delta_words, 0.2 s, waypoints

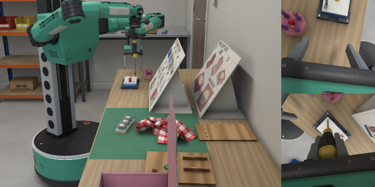R -32 392 1847, 0 100 -1, 80 0 -59, 29. L -51 514 1947, -2 87 -50, -100 0 3, 85. Base. Camera 582, 0 34 94, 100 1 0

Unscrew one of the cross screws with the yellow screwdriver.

R left 1 near 2 cw 26 close 28 L right 0
